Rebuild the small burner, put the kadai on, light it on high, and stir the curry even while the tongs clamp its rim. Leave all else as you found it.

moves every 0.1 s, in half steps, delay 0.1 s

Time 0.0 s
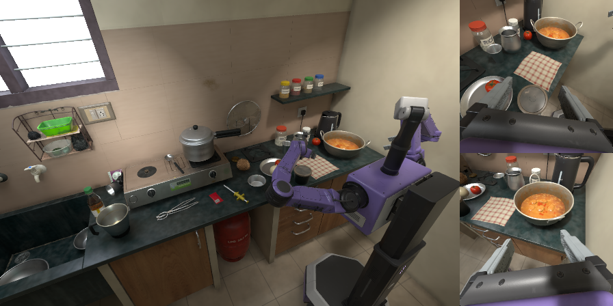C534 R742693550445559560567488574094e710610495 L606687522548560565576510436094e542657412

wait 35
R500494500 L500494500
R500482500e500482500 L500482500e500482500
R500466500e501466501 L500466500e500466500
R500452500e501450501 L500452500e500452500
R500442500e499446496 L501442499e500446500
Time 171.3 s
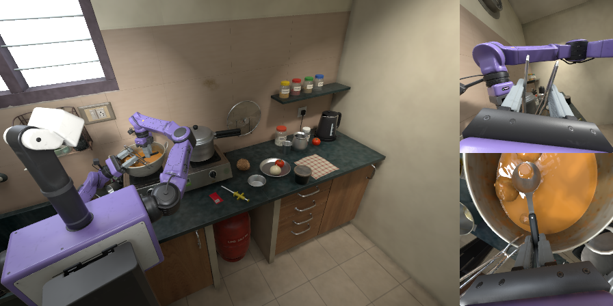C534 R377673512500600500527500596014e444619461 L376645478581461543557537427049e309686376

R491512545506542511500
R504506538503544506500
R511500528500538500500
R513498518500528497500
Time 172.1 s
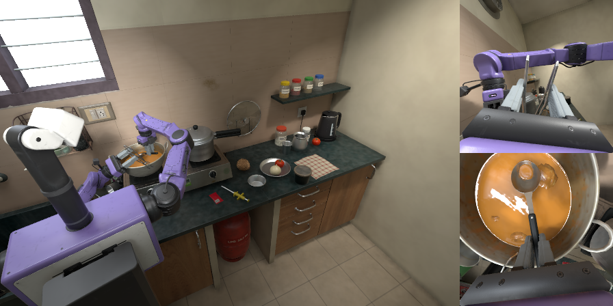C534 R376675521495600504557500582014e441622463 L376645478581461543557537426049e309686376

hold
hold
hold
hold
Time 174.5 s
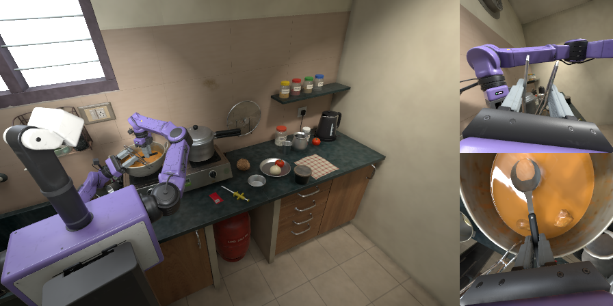C534 R375674515501600500533500594014e440619462 L376645478581461543557537426049e309686376

R520496534501550501500
R537488523497546494500
R551480509490538487500
R562474495486526483500
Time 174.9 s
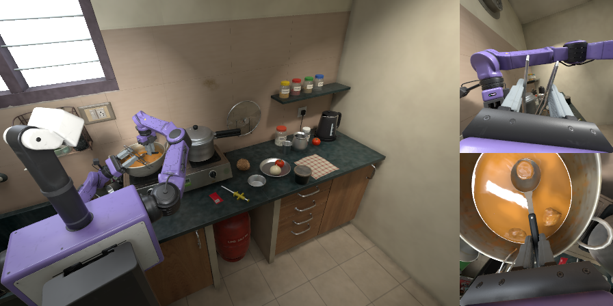C534 R379674521500600499558500581014e439621462 L376645478581461543557537426049e309686376

R564470479485510479500
R562470467485496479500
R550472454486480480500
R536478448489466483500
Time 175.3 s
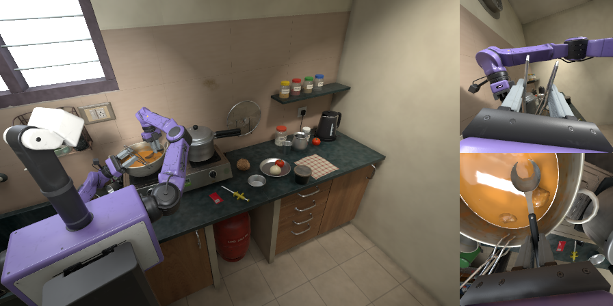C534 R389669517512599491563500578014e440617461 L376645478581461543557537426049e309686376

R512486449492456489500
R490494453496450496500
R466504466501452504500
R449512480504456513500
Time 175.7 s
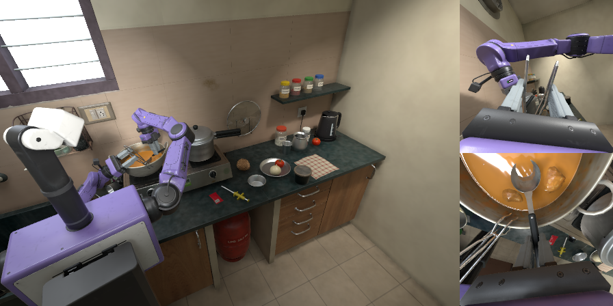C534 R391667509520598491541500591014e444613459 L376645478581461543557537427049e309686376

R438520500506468520500
R435526517507480524500
R439528532508498526500
R449528542508512526500
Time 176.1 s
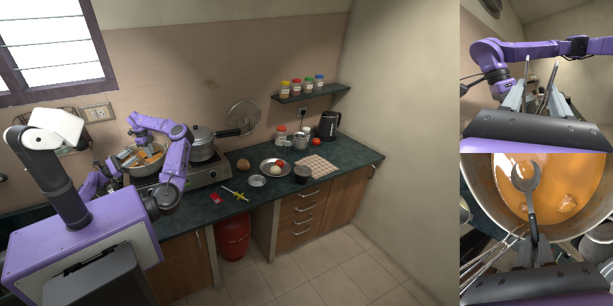C534 R381671509510599497523500597014e443615460 L376645478581461543557537427049e309686376

R464522546507528521500
R483516548506540517500
R503506542504548510500
R521498536501550501500
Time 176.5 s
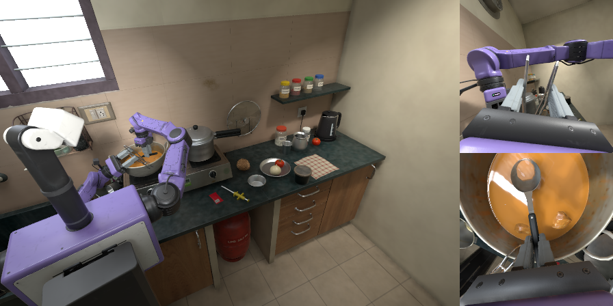C534 R375675517499600500540500592014e440620462 L376645478581461543557537426049e309686376

R537488523496546493500
R551480509492538486500
R561474493487526482500
R565470481485512479500
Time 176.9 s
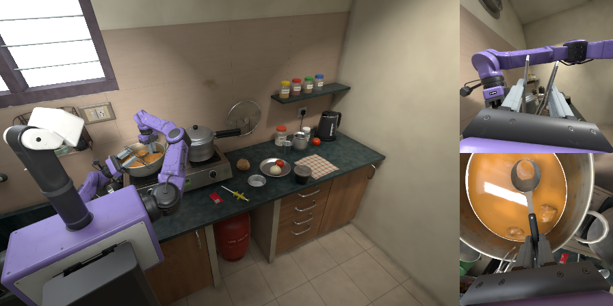C534 R381673521503600498562500578014e438620462 L376645478581461543557537426049e309686376

R562470467483494480500
R553472457485480482500
R533478448487466484500
R512486446492456489500
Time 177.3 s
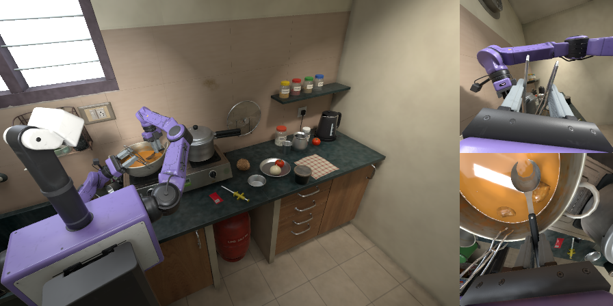C534 R391668515514598489560500580014e441616461 L376645478581461543557537426049e309686376

R488496453497450494500
R468504464500450503500
R451512481504458513500e507514504
R439518498506468520500
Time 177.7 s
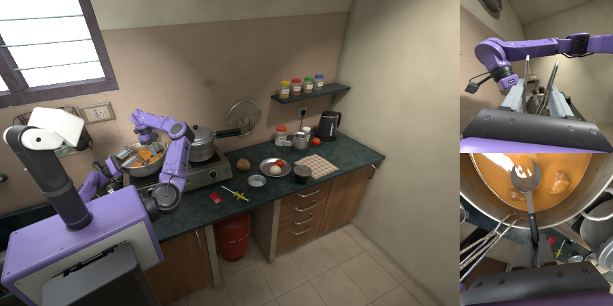C534 R389668508520598493534500594014e444612459 L376645478581461543557537427049e309686376

R438524517507482524500
R439528532508496526500
R449528542508514526500
R461524546508528523500
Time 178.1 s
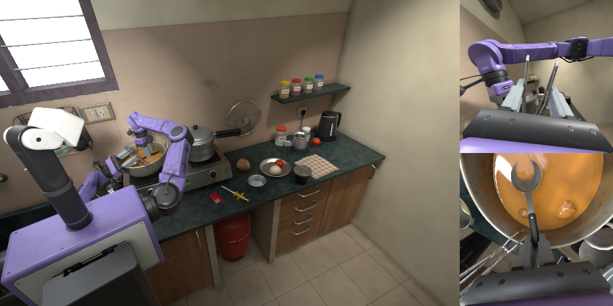C534 R378672511507600498525500597014e442617461 L376645478581461543557537427049e309686376

R481516547506540517500
R500508542504546510500
R521498536501548501500
R538488524497546494500
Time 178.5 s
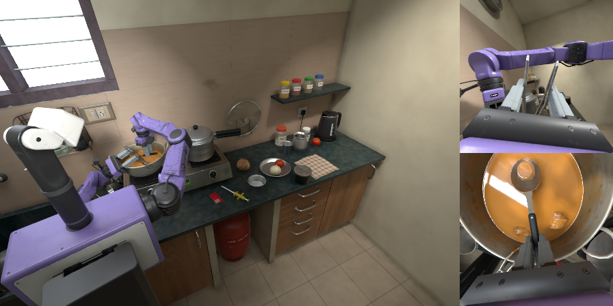C534 R375675519498600500547501588014e439621462 L376645478581461543557537426049e309686376

R552480510492538486500
R561474496487528482500
R562470478485510479500
R561468465483496480500
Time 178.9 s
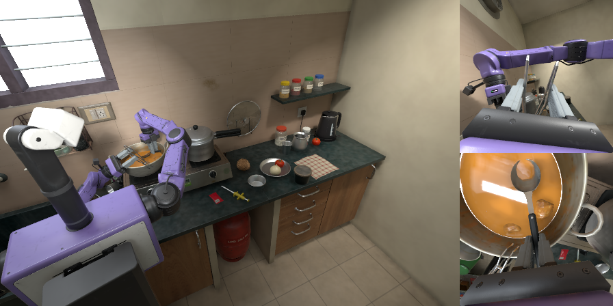C534 R384672520505600495565500576014e439620462 L376645478581461543557537426049e309686376

R550472454485478482500
R536478448487466484500
R513486448492458489500
R496492453496456493500
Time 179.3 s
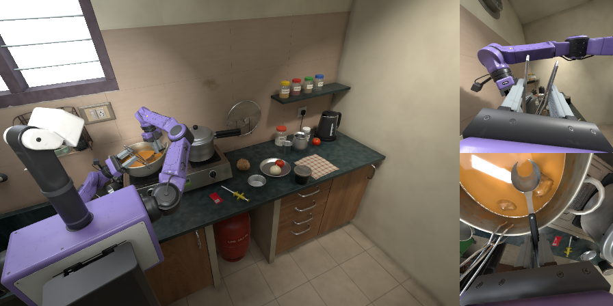C534 R392667513517598489554500584014e442615460 L376645478581461543557537427049e309686376

R488498465497462497500
R485500476500472500500
R490500487501484501500
hold
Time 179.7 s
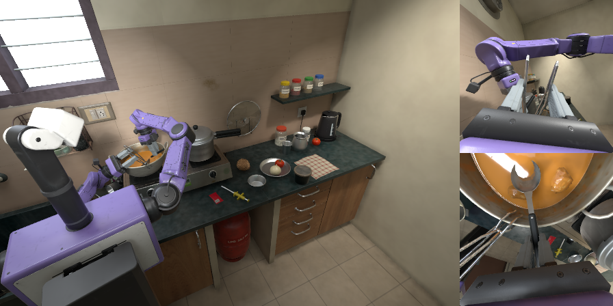C534 R390667507521597492535500594014e444613459 L376645478581461543557537427049e309686376

hold
R500500500499500501500
hold
hold
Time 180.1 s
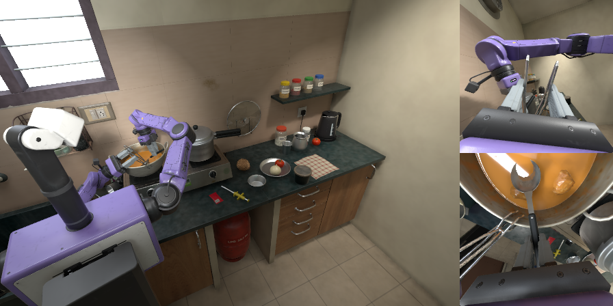C534 R390667507521598493534500594014e445613459 L376645478581461543557537427049e309686376

R494500497500496497500
R489502497500492497500
R473508498501486501500
R459514504503484509500
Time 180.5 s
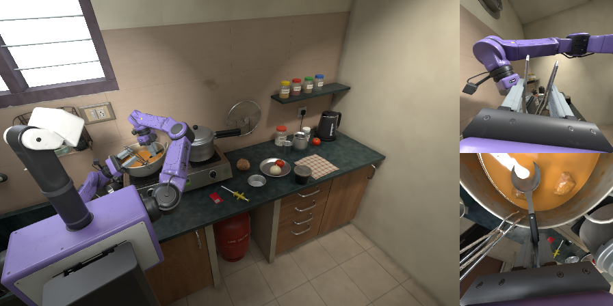C534 R388668507522597493530500595014e443613459 L376645478581461543557537427049e309686376

R446522514504484516500
R440526525507492521500
R445528535507504524500
R453528541505516523500
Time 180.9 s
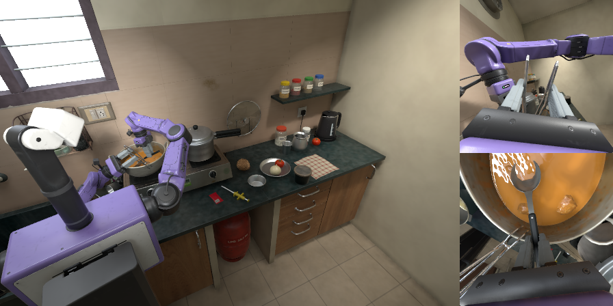C534 R380671510513599497524499597014e440615460 L376645478581461543557537427049e309686376

R470522546506530520500
R486516545506542514500
R508506540503548506500
R525496531500548497500
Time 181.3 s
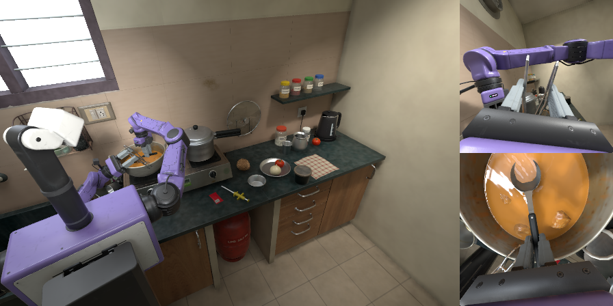C534 R375675517502600499542500591014e437620462 L376645478581461543557537426049e309686376

R541484519494544491500
R554478506492536486500
R561472491487522482500
R565470478485508479500
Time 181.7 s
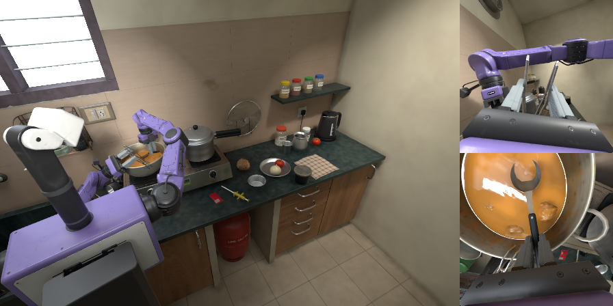C534 R382673520507600494563500578014e435620462 L376645478581461543557537426049e309686376

R558470465485492479500
R548474455485478482500
R530480448489464486500
R510486448492456489500
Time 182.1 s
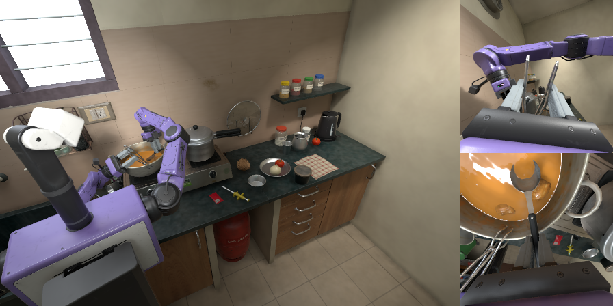C534 R391668515519597487559500581014e438616461 L376645478581461543557537426049e309686376

R489496455497452494500
R466504466501452504500
R449512483504458513500
R439520498506468520500
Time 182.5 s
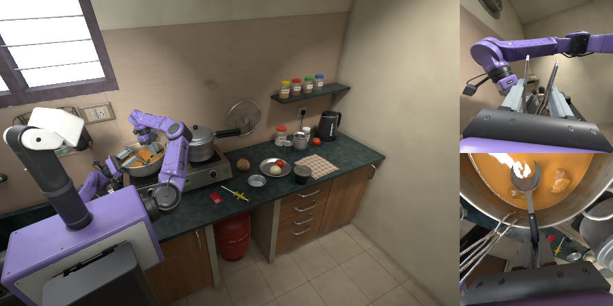C534 R389668507524597492534500594014e441612459 L376645478581461543557537427049e309686376

R436526518507482524500
R439528532507496527500
R450528541507512524500
R463526545507526521500
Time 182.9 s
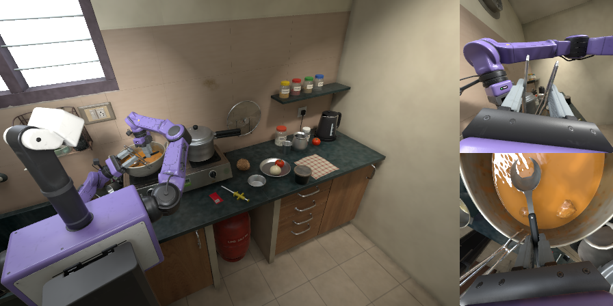C534 R378672511510599497524500597014e440616461 L376645478581461543557537427049e309686376

R481518547507540516500
R500510542504546510500
R520498534501548501500
R534488523497546494500
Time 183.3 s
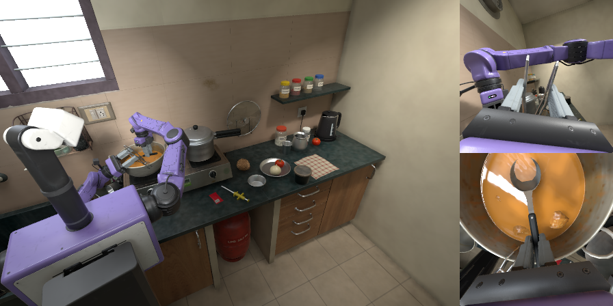C534 R375675518502600499546500589014e437620462 L376645478581461543557537426049e309686376

R549480510492538489500
R558474499487528484500
R562470483485514479500
R562470469483500477500
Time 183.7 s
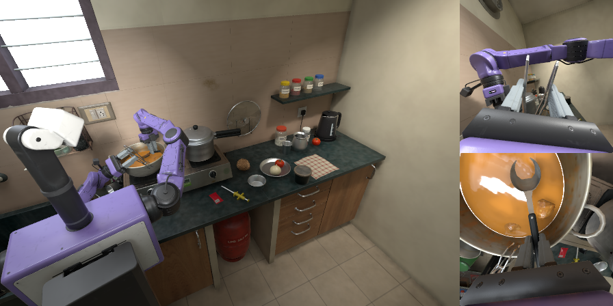C534 R384672520508599493564501577014e436620462 L376645478581461543557537426049e309686376

R553472457485482479500
R540478449486470483500
R517484449492458489500
R498492452496452493500
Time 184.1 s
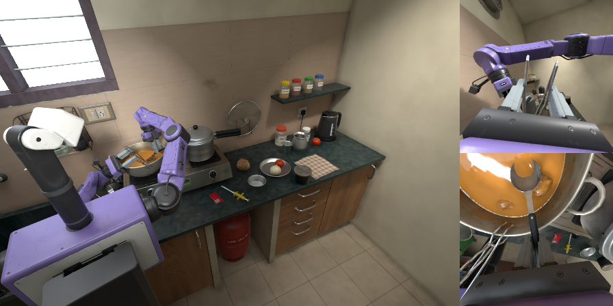C534 R392668513521597486556500583014e438615460 L376645478581461543557537427049e309686376

R473502462501452501500
R455510474503456509500
R442518493504466518500
R435522511505476523500
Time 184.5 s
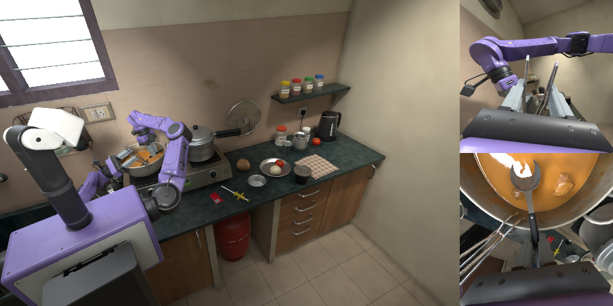C534 R387668507523597493530500595014e441612459 L376645478581461543557537427049e309686376

R439526526508492526500
R445528538508506526500
R459526544508522523500
R473522546506532520500
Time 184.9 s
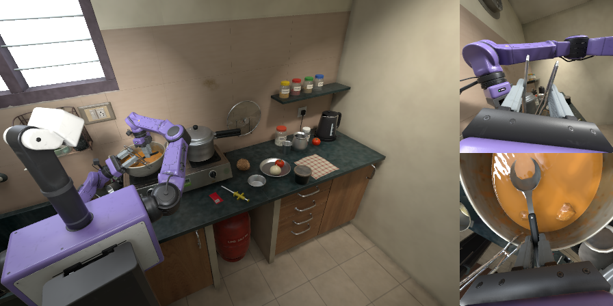C534 R377673512509600498526500596014e439616461 L376645478581461543557537427049e309686376

R490514544506542514500
R504506538504544507500
R511500528501538501500
R511496517500528500500
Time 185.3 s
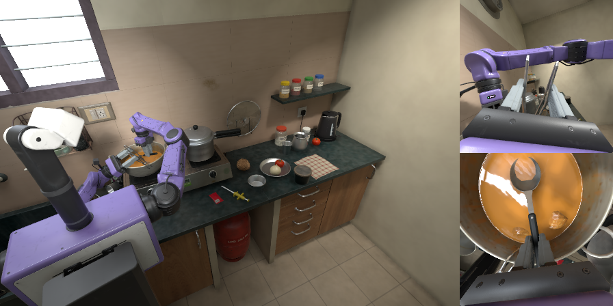C534 R375675519501600499549500587014e436621462 L376645478581461543557537426049e309686376

R508496509
hold
R503498500
hold
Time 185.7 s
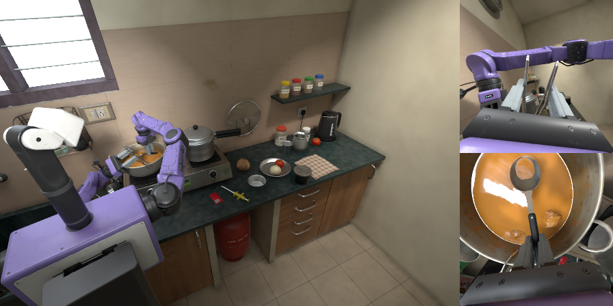C534 R376675521501600499556500583014e435621462 L376645478581461543557537427049e309686376

hold
hold
hold
hold
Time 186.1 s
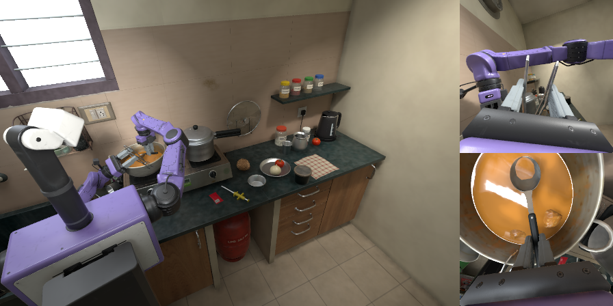C534 R376675521501600499556500583014e436621462 L376645478581461543557537427049e309686376

hold
hold
hold
hold
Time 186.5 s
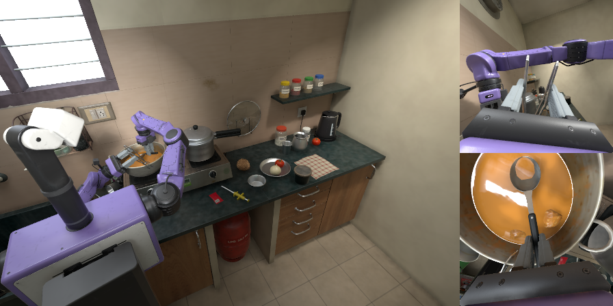C534 R376675521501600499556500583014e436621462 L376645478581461543557537427049e309686376

hold
R501498499500500497500
R503494497501496493500
R506486494503490486500
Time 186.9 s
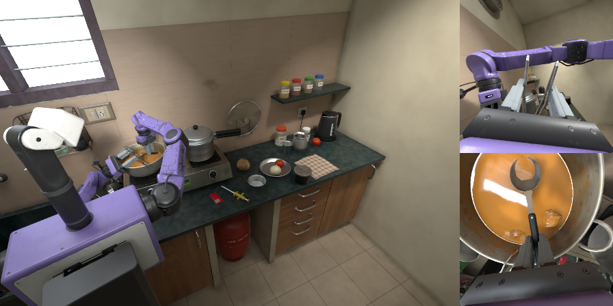C534 R377675521502600499556500583014e435621462 L376645478581461543557537427049e309686376

R510476490504482473500
R514466489507474462500
R516456487510468453500
R516452487513464451500
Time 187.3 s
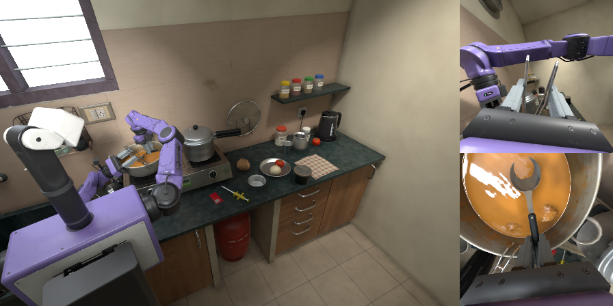C534 R379670519522597505542486590014e429615460 L376645478581461543557537427049e309686376

R513450490517460452500
R509450494520456455500e482462479
R504450499523454461500e493460479
R500450500523452463500
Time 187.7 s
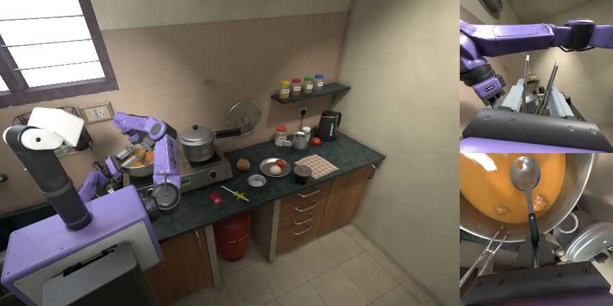C534 R380662518542588521516470594014e425610457 L376645478581460543557537427049e310686376

R497450500524452465500
R494452500524452468500
R496458501521458470500
R496466501517466477500
